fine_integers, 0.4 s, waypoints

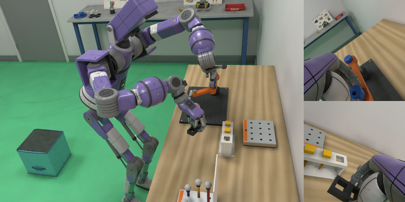R 553 -181 142, 0 0 -100, 98 -21 0, 26, tips 15 26 124, 24 67 126, 6 67 125, -10 43 56. L 513 146 172, 1 4 -100, 25 -97 -3, 22, tips 15 -27 124, 25 -63 125, 5 -65 125, -11 -43 56. Base. Camera 957 -1116 970, -46 70 -55, 87 48 -12
55254,-18138,14177,24440,19685,46,2629,1521,2581,12429,2446,6693,12570,558,6728,12521,-1035,4326,5583,51316,14617,17219,-30803,-3882,-235,2178,1457,-2729,12406,2476,-6272,12537,538,-6543,12501,-1070,-4283,5562,0,0,0

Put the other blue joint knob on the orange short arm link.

55248,-18137,14188,24440,19685,46,1132,1738,5155,11538,2194,5426,12146,535,5466,12006,-1034,4334,5585,51309,14618,16822,-30804,-3885,-238,653,1855,-6229,10906,2076,-4372,11837,538,-4743,11701,-1073,-4286,5555,-5,-25,0
